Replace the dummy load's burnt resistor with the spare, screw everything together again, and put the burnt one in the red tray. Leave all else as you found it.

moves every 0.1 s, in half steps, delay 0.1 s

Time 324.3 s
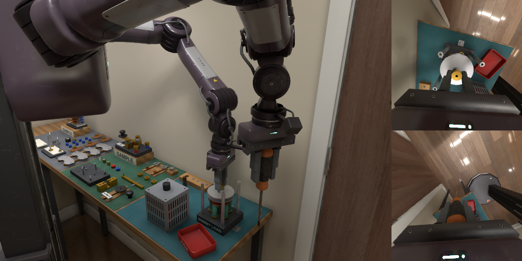C521 R538582382500600500406500466029e512483319 L521629449500600500429500429024e483510491

L498500499500608500500e500502496
L498500499498608499500e502504497
L498500499498608499500e502502497
L498500499500608500500e500500496
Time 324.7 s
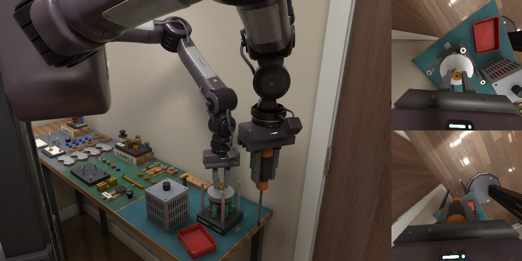C521 R538582382500600500406500466029e512483319 L521629449500600500400500505024e484509491

L498500499500608500500
L498500499500600500510
L498500499500562500508
hold
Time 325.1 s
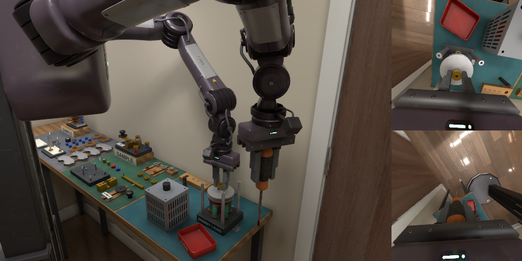C521 R538582382500600500406500466029e512483319 L521629449500600500425500567024e485505488

hold
hold
hold
L496498503500492500500
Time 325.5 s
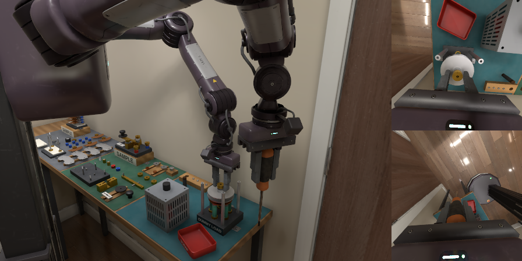C521 R538582382500600500406500466029e512483319 L521629449500600500426500567032e485505488

L496498503500456500500
L496498503500416500500
L496498500500400500500
L497498501500398500500
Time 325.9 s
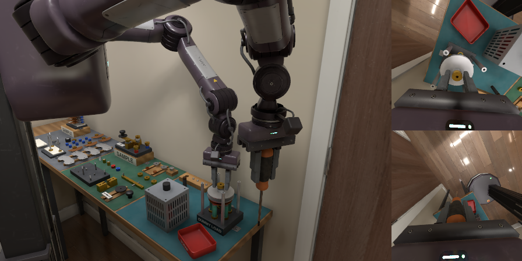C521 R538582382500600500406500466029e512483319 L521629449500600500402500520032e483510491

L499498502500398500500
L496500503501398498500
L496500503501398498500
L497498501500398500500
